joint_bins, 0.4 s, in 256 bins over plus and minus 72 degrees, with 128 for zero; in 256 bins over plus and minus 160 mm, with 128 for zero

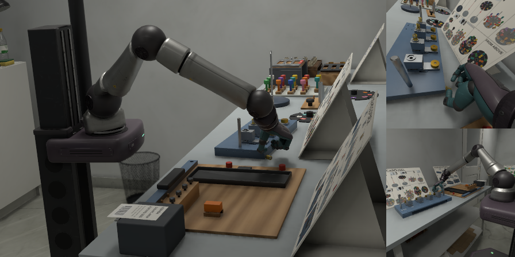R joints 41 56 36 76 17 57 -68, 593 -40 25, -26 26 -93, 68 74 2, 12, tips 17 28 107, 18 66 108, 6 43 74, -10 40 66, -21 39 60. Torso joints 578. Base. Camera 717 -1793 568, -19 95 -25, 98 18 -6

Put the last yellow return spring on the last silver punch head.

128 132 127 128 127 125 126 32 128 128 128 128 128 128 128 128 128 128 128 128 128 128 128 128 128 128 128
